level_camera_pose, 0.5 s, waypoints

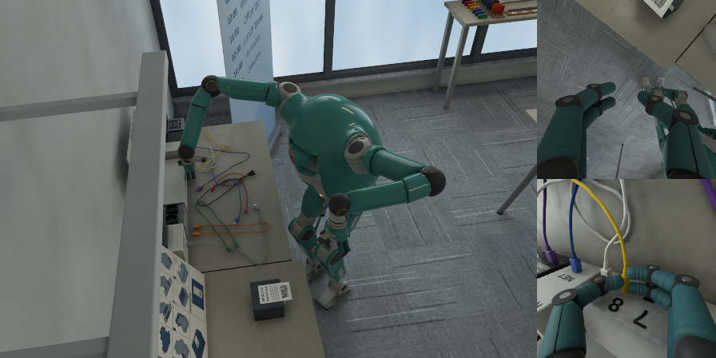R -449 1532 1694, -13 89 44, 21 46 -86, 3, tips 0 -12 129, 12 8 130, -12 9 131. L 159 1326 1036, -4 100 4, -62 -5 78, 30, tips 0 24 145, 12 -23 146, -12 -23 146. Base. Camera 2312, -3 69 73, 100 5 0
R388883673487589544521546414003t500500500i500500500m500500500 L540831509496600504438495578030t500500500i500500500m500500500 B500500500

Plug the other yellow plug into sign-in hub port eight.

R388883673486589544521546414008t500496500i500506500m500505499 L539832509496600504438495578030m500499500
